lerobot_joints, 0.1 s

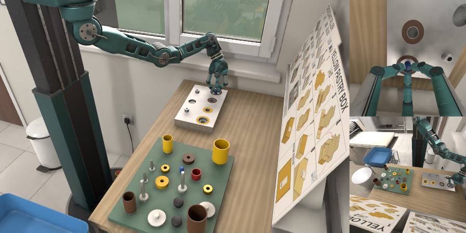R joints -56 53 47 -38 -87 -110, 458 443 71, 0 0 -100, -96 28 0, 18, tips 0 -17 152, 15 9 152, -15 9 152. Torso joints 685. Base. Camera 793 -720 810, -35 71 -61, 90 44 -1
{"j1.pos": -56.2, "j2.pos": 53.1, "j3.pos": 46.6, "j4.pos": -37.8, "j5.pos": -86.7, "j6.pos": -109.6, "grip.pos": 12, "thumb_x.pos": 0.0, "thumb_y.pos": -17.1, "thumb_z.pos": 152.1, "index_x.pos": 15.1, "index_y.pos": 8.7, "index_z.pos": 152.5, "middle_x.pos": -15.1, "middle_y.pos": 8.7, "middle_z.pos": 152.1, "t1.pos": 684.8, "forward.pos": 0.0, "left.pos": 0.0, "turn_left.pos": 0.0}

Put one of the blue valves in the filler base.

{"j1.pos": -56.2, "j2.pos": 53.2, "j3.pos": 46.5, "j4.pos": -37.9, "j5.pos": -86.6, "j6.pos": -109.5, "grip.pos": 8, "thumb_x.pos": 0.0, "thumb_y.pos": -13.6, "thumb_z.pos": 152.1, "index_x.pos": 10.9, "index_y.pos": 6.6, "index_z.pos": 152.5, "middle_x.pos": -12.0, "middle_y.pos": 6.6, "middle_z.pos": 152.1, "t1.pos": 684.8, "forward.pos": 0.0, "left.pos": 0.0, "turn_left.pos": 0.0}
